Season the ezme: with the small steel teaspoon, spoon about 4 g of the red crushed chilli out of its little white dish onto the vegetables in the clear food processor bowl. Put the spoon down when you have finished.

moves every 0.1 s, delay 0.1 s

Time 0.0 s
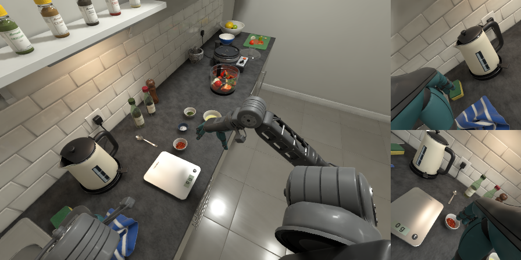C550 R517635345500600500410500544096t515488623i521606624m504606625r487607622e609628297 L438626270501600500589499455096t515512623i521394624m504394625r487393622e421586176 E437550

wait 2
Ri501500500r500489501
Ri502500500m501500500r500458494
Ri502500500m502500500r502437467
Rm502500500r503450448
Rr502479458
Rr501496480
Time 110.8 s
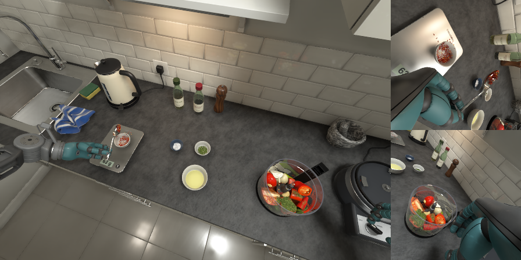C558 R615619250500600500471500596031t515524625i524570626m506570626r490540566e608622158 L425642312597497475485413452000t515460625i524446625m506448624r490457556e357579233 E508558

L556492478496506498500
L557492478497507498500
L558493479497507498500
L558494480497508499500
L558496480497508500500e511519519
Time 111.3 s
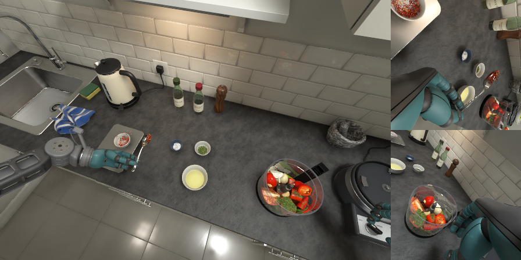C558 R615619250500600500471500596031t515524625i524570626m506570626r490540566e609622158 L455638300593492464477411460000t515460625i524446625m506448624r490457556e359585237 E508558

L558499481498509500500e514520523
L559500482498510501500e519525527
L559501483499510501500e523527529
L560501483499510501500
L559501483499510501500
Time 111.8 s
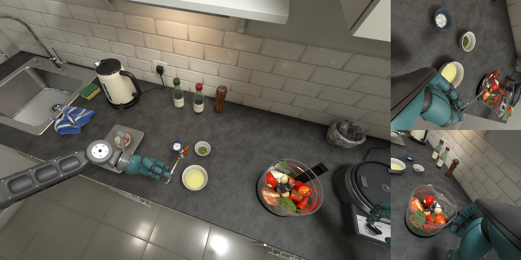C558 R615619250500600500471500596031t515524625i524570626m506570626r490540566e608622157 L482638290586491450472410467000t515460625i524446625m506448624r490457556e366595248 E508558

L560501483498510501500
L560501482498510501500
L560501482499510502500e545517534
L559501483499510502500e549513533
L559501483499510501500e553512530
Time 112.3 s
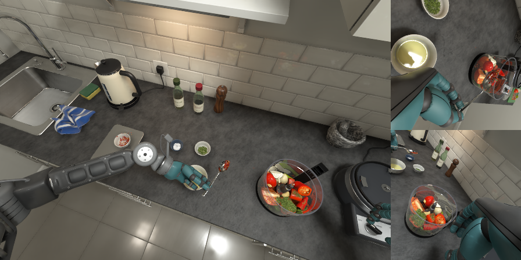C558 R615619250500600500471500596031t515524625i524570626m506570626r490540566e608622157 L516638279574491434468408476000t515460625i524446625m506448624r490457556e392609268 E508558

L560501482498510501500
L559500483498510502500
L553499485496509504500
L546497488494508506500t501489497i499504499
L535494492490506511500
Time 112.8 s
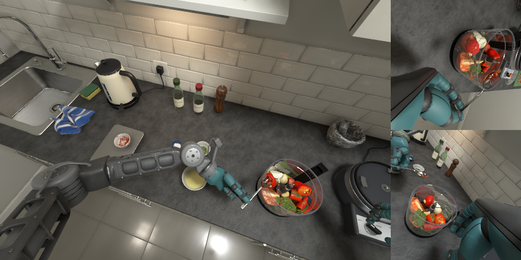C558 R615619250500600500471500596031t515524625i524570626m506570626r490540566e608622157 L545638269561490422468406487000t515460625i524446625m506448624r490457556e422613279 E508558

L526490496487505515500
L515487500484503519500
L508486502482502521500e528480511
L504485504481502523500
L504484505480501523500
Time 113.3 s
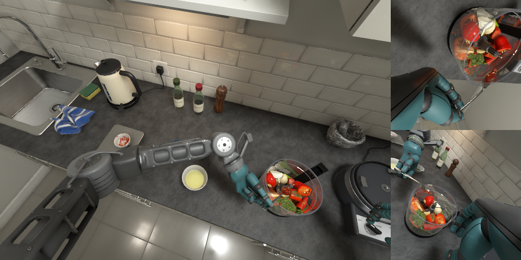C558 R615619250500600500471500596031t515524625i524570626m506570626r490540566e608622157 L555633268559487420495401512000t515460625i523445625m506449624r490457556e437607283 E508558

L506485505479499523500
L508487505479496522500
L512487506480493521500
L515488507481491521500
L517488507481489520500
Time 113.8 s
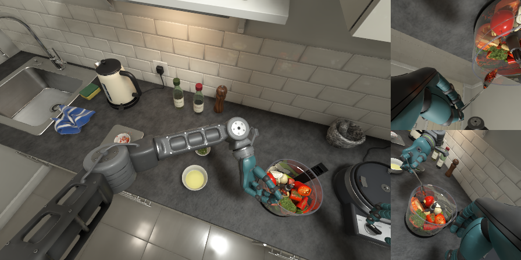C558 R615619250500600500471500596031t515524625i524570626m506570626r490540566e608623157 L560625271570485430534421551000t515460625i523445625m506449624r490457556e452600284 E508558

L517489506482488519500
L515491505484489516500
L512493506487491513500
L509495504491494509500e505495501
L505497502495496506500
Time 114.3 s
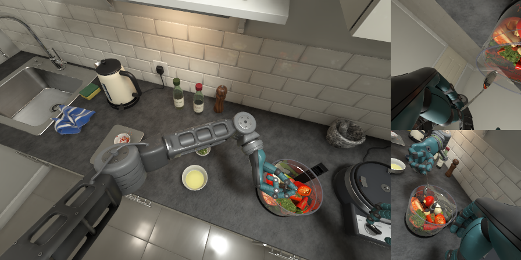C558 R615619250500600500471500596031t515524625i524570626m506570626r490540566e608623157 L568620275584491447543451576000t515460625i523445625m506448624r490457556e457599284 E508558

L502498501497498503500t499489496i499505498m499505498
hold
L500500500500500500500
hold
hold
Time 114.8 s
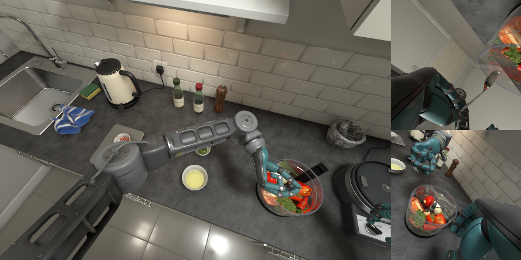C558 R615619250500600500471500596031t515524625i524570626m506570626r490540566e608622158 L569619275586493450543456579000t515460625i523445625m506448625r490457556e457598284 E508558

hold
hold
hold
hold
hold
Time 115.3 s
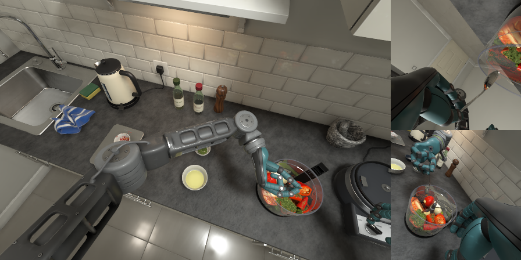C558 R615619250500600500471500596031t515524625i524570626m506570626r490540566e608622158 L569620275586493450543456579000t515460625i523445625m506448625r490457556e457598284 E508558

hold
hold
hold
hold
hold
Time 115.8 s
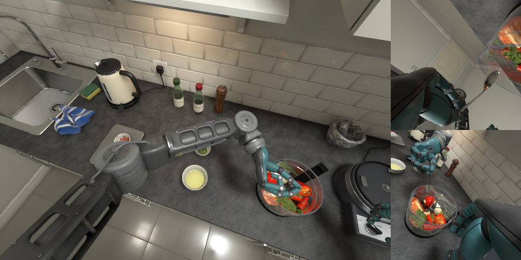C558 R615619250500600500471500596031t515524625i524570626m506570626r490540566e608622158 L569620275586493450543456579000t515460625i523445625m506448625r490457556e457598284 E508558

hold
hold
hold
hold
hold
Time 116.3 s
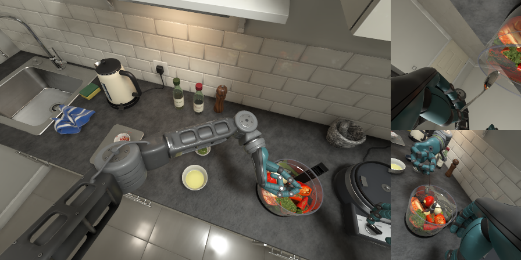C558 R615619250500600500471500596031t515524625i524570626m506570626r490540566e608622158 L569620275586493450543456579000t515460625i523445625m506448625r490457556e457598284 E508558

hold
hold
hold
hold
L498498500502501499500
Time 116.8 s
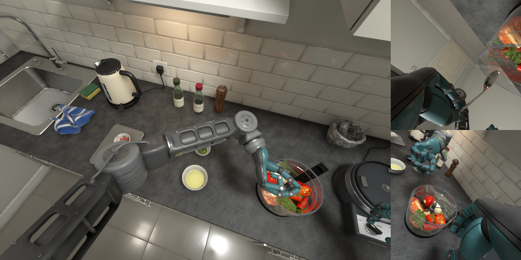C558 R615619250500600500471500596031t515524625i524570626m506570626r490540566e608622158 L569620275586493450543456579000t515460625i523445625m506448625r490457556e457598284 E508558

L494496499504503497500
L488492499506506494500
L483490499509508492500
L475488500512509491500
L467488503514509490500
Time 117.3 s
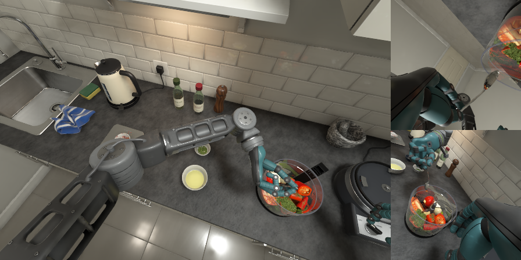C558 R615619250500600500471500596031t515524625i524570626m506570626r490540566e608622158 L563616275580491441545443569000t515460625i523445625m506448625r490457556e451596286 E508558

L458491506513508492500
L452496510511507495500e460490507
L445501514509504498500
L440505517508502500500t499490497m500507497
L437508519507500501500
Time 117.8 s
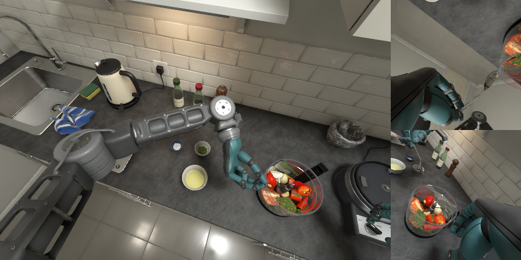C558 R615619250500600500471500596031t515524625i524570626m506570626r490540566e608623158 L539614280573497432544426551000t515460625i523445625m506448625r490457556e428592289 E508558

L437509520506499501500
L437509521506499502500e450492490
L436509520506500502500e454490488
L436509521506500502500e457490486
L436509520506499502500
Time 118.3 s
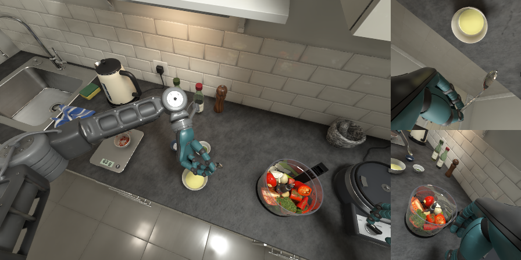C558 R615619250500600500471500596031t515524625i524570626m506570626r490540566e608622158 L505619291574506433545422543000t514460625i523446625m506449625r490457556e402588284 E508558

L436509520506499503500
L436508520506499502500
L437509521506499502500
L437510520506499502500
L438510520506499503500e476491482
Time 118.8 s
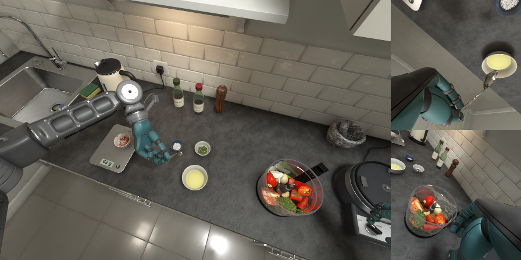C558 R615619250500600500471500596031t515524625i524570626m506570626r490540566e608622158 L472624302575516436547419535000t514460625i523446625m506449625r490457556e385585274 E508558

L439510519506499503500e480489485
L442511519506499503500
L446513517506499503500
L451516515505498504500
L455518514504498505500
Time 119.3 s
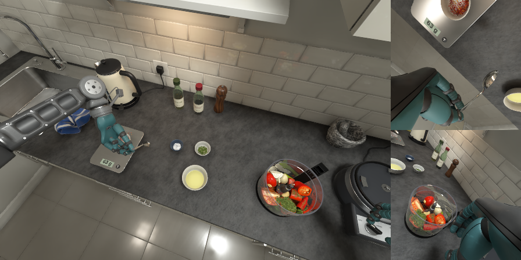C558 R615619250500600500471500596031t515524625i524570626m506570626r490540566e608623158 L441631312576527440550418528000t514460625i523446625m506449625r490457556e376582267 E508558

L459519514504498505500
L461520513504498505500
L462520512504497505500
L464519511504497505500
L469516510503498505500
